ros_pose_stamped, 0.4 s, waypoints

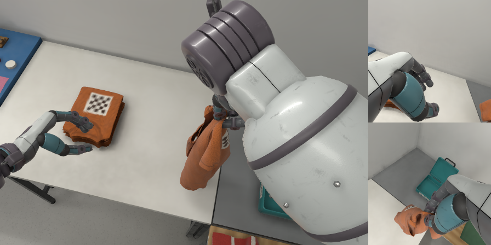R 571 -322 505, 15 29 -95, -3 -95 -30, 0, tips 22 52 151, 31 68 154, 6 66 153. L 617 6 303, 13 -74 -66, -99 -16 -2, 41, tips 22 -27 153, 30 -89 155, 6 -89 154. Base. Camera 295 -201 986, 47 -8 -88, -3 -100 7
right_pose: {position: {x: 0.5715, y: -0.3225, z: 0.5054}, orientation: {x: -0.986, y: 0.027, z: -0.070, w: 0.149}}
right_gripper: {position: 0.0000}
right_thumb: {thumb_x: 0.0220, thumb_y: 0.0522, thumb_z: 0.1512}
right_index: {index_x: 0.0311, index_y: 0.0682, index_z: 0.1542}
right_middle: {middle_x: 0.0064, middle_y: 0.0660, middle_z: 0.1526}
left_pose: {position: {x: 0.6173, y: 0.0065, z: 0.3033}, orientation: {x: 0.691, y: -0.594, z: 0.318, w: 0.262}}
left_gripper: {position: 0.0409}
left_thumb: {thumb_x: 0.0216, thumb_y: -0.0274, thumb_z: 0.1532}
left_index: {index_x: 0.0299, index_y: -0.0886, index_z: 0.1546}
left_middle: {middle_x: 0.0057, middle_y: -0.0887, middle_z: 0.1545}
base: {forward: 0.0000, left: 0.0000, turn_left: 0.000}

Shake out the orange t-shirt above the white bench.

right_pose: {position: {x: 0.5225, y: -0.3108, z: 0.4826}, orientation: {x: -0.987, y: 0.041, z: -0.084, w: 0.132}}
right_thumb: {thumb_x: 0.0247, thumb_y: 0.0706, thumb_z: 0.1439}
right_index: {index_x: 0.0294, index_y: 0.0517, index_z: 0.1473}
right_middle: {middle_x: 0.0066, middle_y: 0.0614, middle_z: 0.1504}
left_pose: {position: {x: 0.6278, y: 0.0312, z: 0.2888}, orientation: {x: 0.673, y: -0.654, z: 0.263, w: 0.223}}
left_gripper: {position: 0.0410}
left_thumb: {thumb_x: 0.0216, thumb_y: -0.0276, thumb_z: 0.1532}
